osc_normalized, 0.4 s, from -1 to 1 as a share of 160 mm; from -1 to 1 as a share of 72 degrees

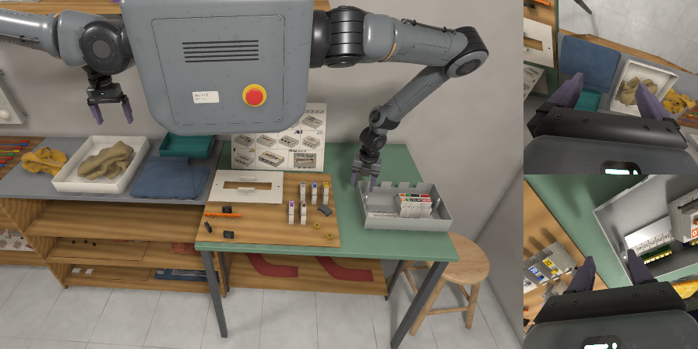R 223 -444 112, 0 0 -100, -38 -93 0, 58. L 310 436 378, 0 0 -100, 0 100 0, 94. Base. Camera -668 -65 926, 77 0 -64, -2 -100 -3

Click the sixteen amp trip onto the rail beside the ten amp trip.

[0.096, 0.429, 0.006, -0.002, -0.001, 0.478, -0.24, 0.000, 0.000, 0.000, 0.000, 0.000, 0.000, -1.00, 0.000, 0.000, 0.000]
